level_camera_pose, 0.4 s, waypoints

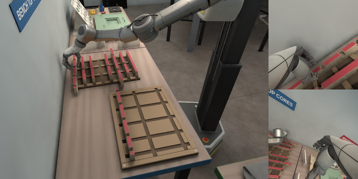R -92 170 1264, 0 100 0, -100 0 6, 104, tips 9 -10 133, 25 112 135, 7 113 135, -11 113 131. L -371 607 982, 0 100 0, 97 0 22, 26, tips 15 -29 134, 25 -72 135, 7 -72 135, -11 -71 131. Base. Camera 1526, 0 63 78, 100 1 0
R477543566500600500400500506104t500500500i500500500m500500500r500500500 L407652496500600500597500522026t500500500i500500500m500500500r500500500 B500500500

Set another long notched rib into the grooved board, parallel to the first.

L407658495500600500597500522018t501495500i500505500m500504500r500506500
